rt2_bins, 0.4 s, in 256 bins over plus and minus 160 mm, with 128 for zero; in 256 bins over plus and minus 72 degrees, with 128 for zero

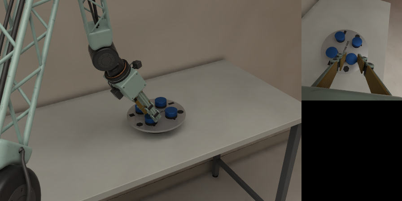R 761 -145 104, 36 -35 -87, -69 -72 0, 49. Base. Camera -280 -337 787, 85 15 -51, 15 -99 -4

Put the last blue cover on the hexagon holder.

0 128 128 127 128 128 128 164 128 128 128
